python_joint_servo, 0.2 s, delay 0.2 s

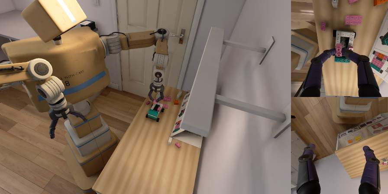R joints 126 15 -100 124 -70 27 111, 283 -122 1042, 0 0 -100, 0 100 0, 126, tips 0 -74 146, 0 74 147. L joints 106 70 -115 122 -78 -2 -6, 290 415 897, 0 0 -100, 83 55 0, 9, tips 0 12 145, 0 -14 146. Torso joints 514. Base. Camera 811 -146 1660, -53 48 -70, 63 77 5
right.servo_j([2.195, 0.261, -1.741, 2.164, -1.225, 0.478, 1.935])
right.gripper.move(0.126)
right.move_thumb(0.000, -0.074, 0.146)
right.move_index(0.000, 0.074, 0.147)
left.servo_j([1.845, 1.229, -2.008, 2.128, -1.360, -0.032, -0.107])
left.gripper.move(0.009)
left.move_thumb(0.000, 0.012, 0.145)
left.move_index(0.000, -0.014, 0.146)
torso.move(0.514)
base.move(0.000, 0.000, 0.000)

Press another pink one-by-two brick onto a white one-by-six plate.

right.servo_j([2.185, 0.258, -1.746, 2.167, -1.221, 0.465, 1.940])
left.servo_j([1.779, 1.160, -1.988, 2.141, -1.324, -0.066, -0.163])
left.gripper.move(0.000)
left.move_thumb(0.000, -0.009, 0.134)
left.move_index(0.000, 0.018, 0.127)
torso.move(0.519)
